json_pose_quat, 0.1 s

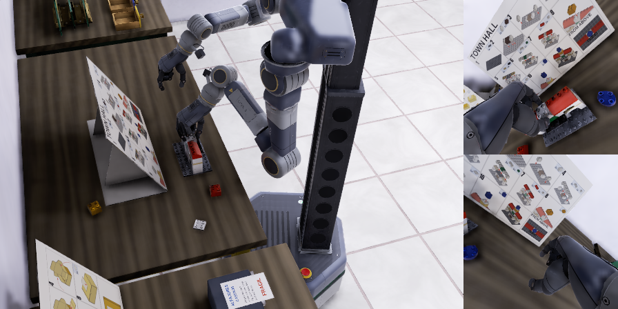R 443 -161 103, 0 0 -100, 94 34 0, 35, tips 15 12 125, 15 81 125, 6 44 74, -9 40 66, -21 39 59. L 351 94 94, -3 10 -99, -94 -34 0, 15, tips 15 -27 124, 15 -67 125, 6 -45 63, -10 -43 56, -22 -42 51. Base. Camera 178 1380 1243, 2 -72 -69, -100 -4 1
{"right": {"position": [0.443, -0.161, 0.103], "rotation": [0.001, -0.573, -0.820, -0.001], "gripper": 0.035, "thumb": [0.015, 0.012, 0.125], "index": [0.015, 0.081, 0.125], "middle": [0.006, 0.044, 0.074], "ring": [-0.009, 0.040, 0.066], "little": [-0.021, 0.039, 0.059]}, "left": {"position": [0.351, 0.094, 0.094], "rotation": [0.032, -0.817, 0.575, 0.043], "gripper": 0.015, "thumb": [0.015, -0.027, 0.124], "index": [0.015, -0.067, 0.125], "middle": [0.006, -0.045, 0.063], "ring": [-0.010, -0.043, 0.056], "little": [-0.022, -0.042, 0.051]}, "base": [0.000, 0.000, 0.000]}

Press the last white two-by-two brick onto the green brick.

{"right": {"rotation": [0.001, -0.573, -0.819, 0.000], "middle": [0.006, 0.044, 0.075], "ring": [-0.010, 0.040, 0.065]}, "left": {"position": [0.351, 0.094, 0.086], "rotation": [0.032, -0.817, 0.574, 0.045], "gripper": 0.000, "thumb": [0.016, -0.048, 0.118], "index": [0.019, -0.045, 0.118], "middle": [0.007, -0.045, 0.063], "little": [-0.021, -0.041, 0.052]}}
